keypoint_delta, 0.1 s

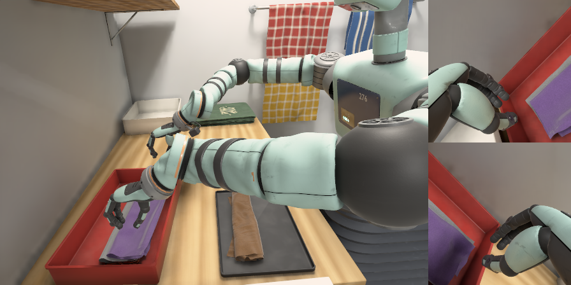R -184 353 675, -22 97 0, -97 -22 3, 18, tips 12 24 104, 18 55 105, 4 55 105. L -191 353 386, -22 98 0, 97 22 -3, 18, tips 13 -24 104, 18 -55 105, 4 -54 105. Base. Camera 1258, -2 43 90, 100 5 0

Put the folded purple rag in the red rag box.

R503493502508501499493498499t500494500i500506500m500505500 L503493501508502499491498499t500506500i500494500m500493500 B500500500
